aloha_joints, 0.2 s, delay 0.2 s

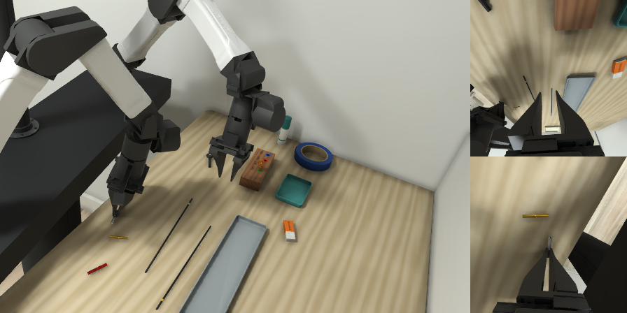R joints 54 35 111 42 83 -47, 243 -71 15, -18 -4 -98, -97 -18 19, 5. L joints 25 39 83 48 67 -65, 451 81 90, -3 -42 -91, 100 -4 -2, 27. Camera 590 -714 730, -13 80 -59, 95 27 16
[0.441, 0.680, 1.452, 0.845, 1.164, -1.134, 0.36, 0.937, 0.613, 1.941, 0.732, 1.450, -0.828, 0.06]

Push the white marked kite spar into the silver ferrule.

[0.520, 0.647, 1.585, 0.726, 1.178, -1.058, 0.36, 0.993, 0.399, 1.998, 0.733, 1.546, -0.818, 0.00]
